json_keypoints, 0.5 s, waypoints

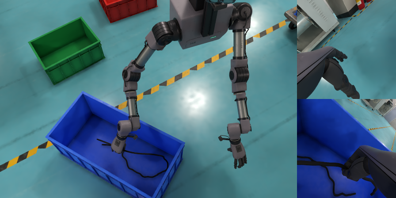R 351 -612 233, -12 11 -99, 61 -78 -16, 0, tips 15 42 123, 21 50 126, 5 44 124, -11 48 122, -36 85 110. L 619 25 220, 0 0 -100, -100 0 0, 96, tips 15 12 123, 26 -105 124, 5 -106 125, -16 -106 122, -40 -102 103. Base. Camera 1057 -559 1956, -50 11 -86, 30 95 -6
{"right": {"points": [365.4, -624.2, 351.6, 345.2, -603.8, 234.7, 357.3, -619.3, 231.6], "thumb": [15.4, 42.5, 123.4], "index": [20.7, 50.3, 125.6], "middle": [5.0, 43.6, 123.9], "ring": [-10.8, 47.9, 122.4], "little": [-36.0, 85.1, 110.3]}, "left": {"points": [618.9, 24.9, 340.4, 561.0, 24.9, 220.3, 677.0, 24.9, 220.4], "thumb": [15.0, 12.0, 123.1], "index": [25.9, -105.4, 124.4], "middle": [5.0, -106.2, 125.3], "ring": [-16.1, -106.3, 121.7], "little": [-39.7, -102.0, 103.2]}, "base": [0.0, 0.0, 0.000]}

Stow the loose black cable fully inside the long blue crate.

{"right": {"points": [312.7, -647.8, 277.1, 288.7, -619.7, 162.5, 301.0, -635.5, 157.8], "thumb": [19.3, 73.6, 106.8], "index": [18.8, 29.6, 116.0], "middle": [5.0, 37.7, 120.3], "ring": [-10.8, 47.7, 121.9], "little": [-36.7, 87.1, 109.4]}, "left": {"points": [619.0, 24.4, 340.6, 561.0, 24.4, 220.6, 677.0, 24.4, 220.6]}, "base": [0.1, -0.1, 0.000]}
